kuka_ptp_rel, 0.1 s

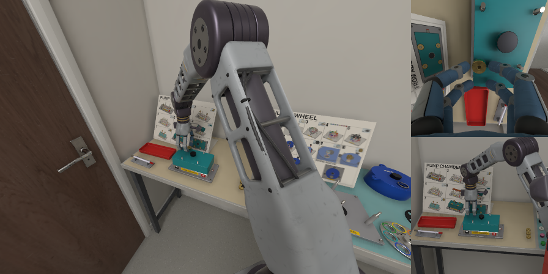R joints -7 37 90 0 53 -137, 889 76 102, 1 0 -100, -82 58 -1, 30, tips 19 -23 147, 18 23 146, -18 19 145, -18 -19 145. Torso joints 410. Base. Head -18 33. Camera 297 162 541, 80 -26 -54, -31 -95 0

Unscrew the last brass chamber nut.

PTP_REL {A1 0.40, A2 0.15, A3 -0.23, A4 0.21, A5 -0.01, A6 12.34}
GRIP(30.1)
SET_middle({middle_x 0.0, middle_y 1.1, middle_z 0.3})
SET_ring({ring_x 0.0, ring_y -1.2, ring_z 0.3})
